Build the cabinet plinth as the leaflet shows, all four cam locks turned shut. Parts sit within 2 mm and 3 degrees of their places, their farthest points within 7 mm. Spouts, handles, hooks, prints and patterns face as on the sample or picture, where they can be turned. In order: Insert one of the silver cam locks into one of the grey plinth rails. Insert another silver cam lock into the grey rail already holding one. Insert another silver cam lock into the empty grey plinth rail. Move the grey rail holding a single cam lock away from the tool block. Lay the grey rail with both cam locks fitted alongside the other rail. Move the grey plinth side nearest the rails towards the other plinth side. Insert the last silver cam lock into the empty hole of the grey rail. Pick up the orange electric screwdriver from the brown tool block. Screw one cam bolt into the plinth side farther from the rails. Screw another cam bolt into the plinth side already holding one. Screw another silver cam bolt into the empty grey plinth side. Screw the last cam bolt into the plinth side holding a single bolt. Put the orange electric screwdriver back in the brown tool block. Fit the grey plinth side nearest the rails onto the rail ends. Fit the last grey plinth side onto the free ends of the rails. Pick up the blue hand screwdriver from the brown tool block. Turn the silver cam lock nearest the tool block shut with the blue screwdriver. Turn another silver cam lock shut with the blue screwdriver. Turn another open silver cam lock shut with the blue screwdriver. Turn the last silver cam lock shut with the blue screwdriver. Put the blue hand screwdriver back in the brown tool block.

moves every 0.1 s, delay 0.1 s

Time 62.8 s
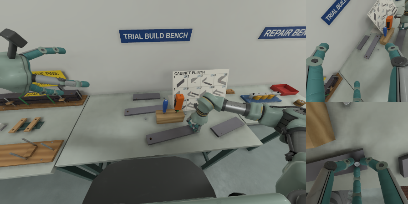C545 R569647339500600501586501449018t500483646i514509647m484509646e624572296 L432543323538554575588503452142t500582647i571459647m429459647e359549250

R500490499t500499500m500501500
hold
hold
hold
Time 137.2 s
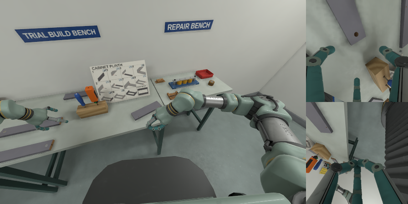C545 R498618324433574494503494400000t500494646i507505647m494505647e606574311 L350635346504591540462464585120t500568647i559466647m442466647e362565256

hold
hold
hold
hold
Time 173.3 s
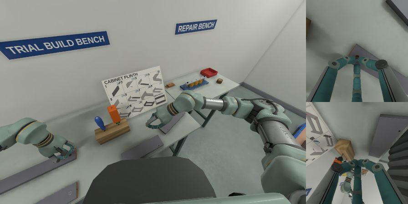C545 R497619326430571495503496400000t500494646i507506647m494506647e607575311 L389642297500600500506500400010t500513646i511493646m489493646e358554240

L501506499
L501505499
L501505499
hold
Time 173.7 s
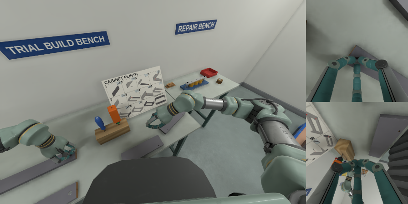C545 R497619326430571495503496400000t500494646i507506647m494506647e607575311 L389645296500600500506500400010t500513646i511493646m489493646e358554242

hold
Lt500495498i493505496m506503497
hold
hold
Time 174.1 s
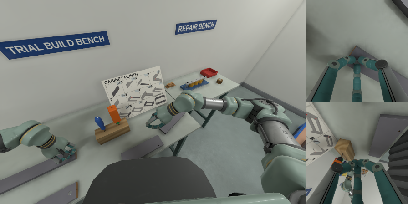C545 R497619326430571495503496400000t500494646i507506647m494506647e607575311 L389646297500600500505500400010t500513646i511493646m489493646e358554242

Lt500498499i497502498m503502499
Lt500499500i500499500m501500500
Lt500501500i501499500m499499500
Lt500503500i502499500m498499500
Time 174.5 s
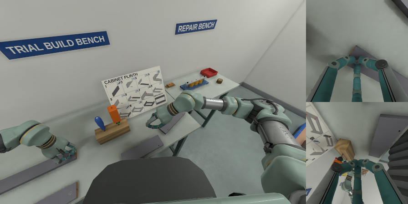C545 R497619326430571495503496400000t500494646i507506647m494506647e607575311 L389646297500600500505500400011t500513647i512493646m488493646e358554242

L501499499i502499500m497499500
hold
Lt500502500i502499500m499499500
Lm499499500
hold
Lt500501500
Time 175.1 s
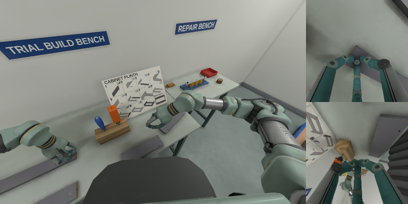C545 R497619326430571495503496400000t500494646i507506647m494506647e607575311 L389646296500600500505500400019t500517647i515491646m485491646e358554242

L501497499
L501494499
L500491499
L500490499
L500491499
hold
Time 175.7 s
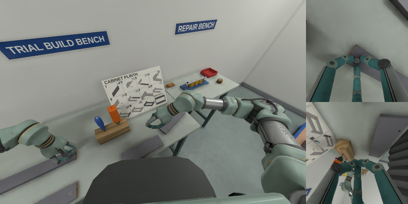C545 R497619326430571495503496400000t500494646i507506647m494506647e607575311 L389644296500600500506500400019t500518647i515491646m485491646e358554241

hold
hold
Lt500495500i496502500m504502500
hold
